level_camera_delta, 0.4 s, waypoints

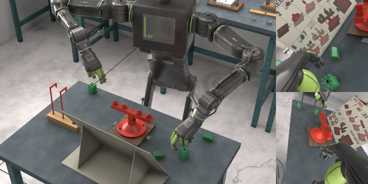R -193 1167 1634, 17 98 11, 43 3 -90, 62, tips 15 8 124, 24 85 125, 7 85 125, -10 40 66, -22 39 59. L 178 1245 1256, 1 100 1, 87 -1 50, 62, tips 15 -8 124, 24 -85 125, 6 -85 125, -10 -40 66, -21 -39 60. Base. Camera 1327, 0 61 79, 100 1 0

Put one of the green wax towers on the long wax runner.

R444518575501458491501t500499500i500500500m500501500r500500500l500500500 L500500500500500500501t500500500i500500500m500500500r500500499l500500499 B500500500
